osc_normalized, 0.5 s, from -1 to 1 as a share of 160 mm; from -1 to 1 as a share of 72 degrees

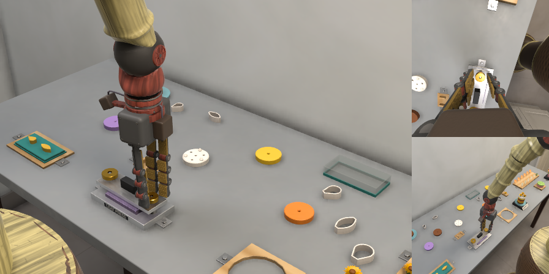R 444 104 61, -1 0 -100, -97 -25 1, 34. Base. Camera -143 -642 737, 60 61 -51, 70 -71 -3

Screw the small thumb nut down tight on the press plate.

[-0.024, 0.467, 0.209, -0.002, -0.002, -0.030, 0.38, 0.000, 0.000, 0.000]
